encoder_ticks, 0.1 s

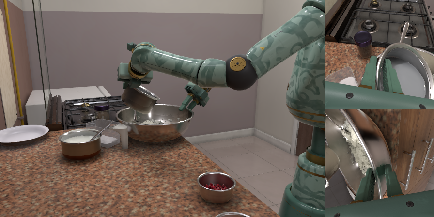R joints 52 16 -76 73 -130 37 -108, 529 57 976, 37 66 -66, -33 -57 -75, 20. L joints 47 26 -23 64 -129 63 -69, 676 244 1102, 65 -52 -55, -70 -70 -17, 13. Torso joints 486. Camera 115 1116 1282, 42 -87 -25, -90 -43 -1
2644,2227,1182,2882,569,2470,820,20,2582,2348,1785,2772,585,2762,1268,13,486

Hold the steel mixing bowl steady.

2639,2227,1185,2881,571,2463,820,15,2576,2349,1786,2782,586,2759,1269,7,486
